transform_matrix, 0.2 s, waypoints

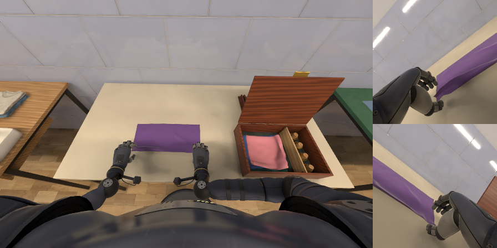R 375 -51 35, 53 -1 -85, 85 -1 53, 38, tips 15 21 124, 21 73 125, 4 74 125, -12 74 122, -28 76 109. L 381 283 36, 53 -1 -85, -85 2 -53, 38, tips 15 -20 124, 21 -73 125, 4 -74 125, -12 -74 122, -28 -76 110. Base. Head 0 57. Camera 120 0 708, 54 0 -84, 0 -100 0
right matrix: 0.014 0.847 0.531 0.375 1.000 -0.011 -0.007 -0.051 0.000 0.531 -0.847 0.035; gripper: 0.038; thumb: 0.015 0.021 0.124; index: 0.021 0.073 0.125; middle: 0.004 0.074 0.125; ring: -0.012 0.074 0.122; little: -0.028 0.076 0.109
left matrix: -0.018 -0.846 0.533 0.381 -1.000 0.016 -0.009 0.283 -0.001 -0.533 -0.846 0.036; gripper: 0.038; thumb: 0.015 -0.020 0.124; index: 0.021 -0.073 0.125; middle: 0.004 -0.074 0.125; ring: -0.012 -0.074 0.122; little: -0.028 -0.076 0.110
base: 0.000 0.000 0.000
head: -0.001 0.999

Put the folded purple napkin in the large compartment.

right matrix: -0.013 0.856 0.516 0.360 1.000 0.011 0.006 -0.052 0.000 0.516 -0.856 0.041; gripper: 0.041; thumb: 0.015 0.019 0.124; index: 0.021 0.074 0.125; middle: 0.004 0.075 0.125; little: -0.028 0.078 0.109
left matrix: -0.044 -0.854 0.518 0.368 -0.999 0.038 -0.023 0.285 -0.001 -0.518 -0.855 0.042; gripper: 0.040; thumb: 0.015 -0.019 0.124; index: 0.021 -0.074 0.125; middle: 0.004 -0.075 0.125; ring: -0.012 -0.075 0.122; little: -0.028 -0.077 0.110
